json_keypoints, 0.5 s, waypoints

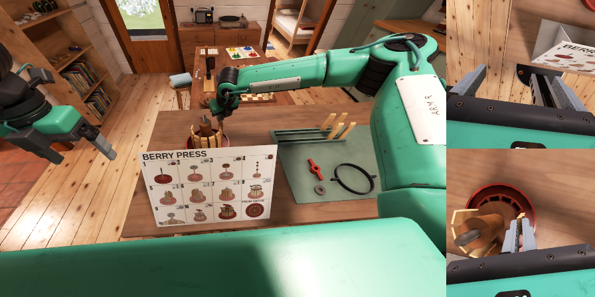R 643 -32 179, 32 13 -94, 38 -92 0, 7. L 349 299 336, 0 -1 -100, 1 -100 1, 110. Base. Camera 130 -4 616, 61 -5 -79, -8 -100 0
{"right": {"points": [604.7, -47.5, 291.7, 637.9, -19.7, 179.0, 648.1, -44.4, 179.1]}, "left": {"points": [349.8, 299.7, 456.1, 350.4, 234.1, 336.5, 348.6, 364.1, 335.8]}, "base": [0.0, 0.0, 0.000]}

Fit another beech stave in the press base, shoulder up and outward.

{"right": {"points": [602.0, -43.8, 288.7, 636.4, -19.1, 176.0, 644.1, -37.6, 176.1]}, "left": {"points": [349.8, 299.6, 456.1, 350.4, 234.1, 336.3, 348.6, 364.1, 335.8]}}
